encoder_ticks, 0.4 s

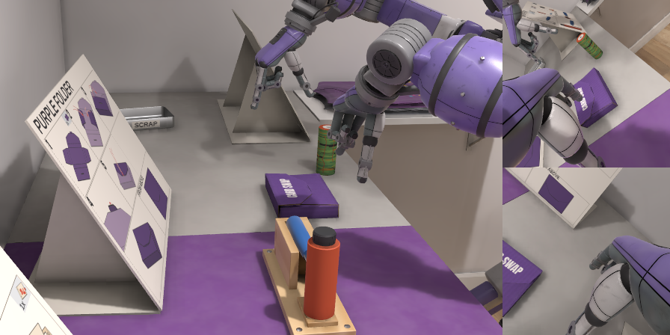R joints 151 45 -99 101 88 -79 53, 562 -148 163, -18 -1 -98, 98 8 -18, 71, tips 15 -12 123, 15 104 124, 6 43 74, -10 40 66. L joints 129 60 -76 102 117 -73 -50, 514 172 140, 17 -2 -99, 0 100 -2, 72, tips 15 13 123, 15 -106 124, 6 -43 74, -10 -40 66. Torso joints 268. Base. Camera 827 1100 481, -15 -93 -35, -99 15 3
3771,2555,925,3202,3051,1148,2652,71,15,-12,123,15,104,124,6,43,74,-10,40,66,3516,2728,1184,3208,3378,1214,1476,72,15,13,123,15,-106,124,6,-43,74,-10,-40,66,268,0,0,2048

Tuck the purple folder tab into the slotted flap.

done
